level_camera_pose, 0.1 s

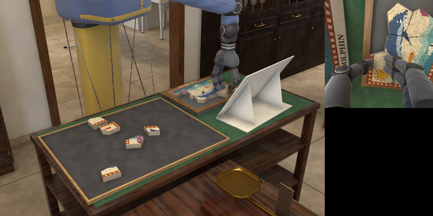R 268 656 1463, 0 100 0, -66 0 75, 26, tips 0 -25 177, 15 22 179, -15 24 178. Camera 710, -1 46 89, 100 2 0
R567664616500600500434500575026t500500500i500500500m500500500

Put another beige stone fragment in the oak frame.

R567664616500600500434500575028t500498499i500504499m500502499
